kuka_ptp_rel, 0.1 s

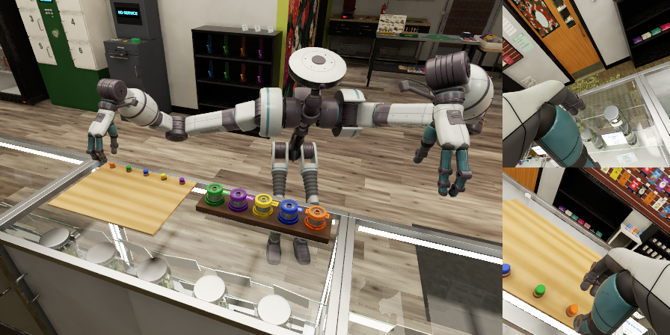R joints 3 67 81 96 72 -96 -3, 427 -849 72, 4 -1 -100, 94 -33 4, 45, tips 21 25 154, 33 91 155, 9 91 154. L joints 146 39 -73 87 76 -95 45, 832 172 264, 0 0 -100, -100 0 0, 119, tips 21 14 152, 30 -130 154, 6 -130 154. Torso joints 282. Base. Camera 1462 -301 678, -84 2 -54, 1 100 2

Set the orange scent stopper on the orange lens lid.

R: PTP_REL {A1 -0.03, A2 -0.53, A3 -0.56, A4 0.41, A5 -0.14, A6 0.58, A7 0.08}
R: GRIP(34.5)
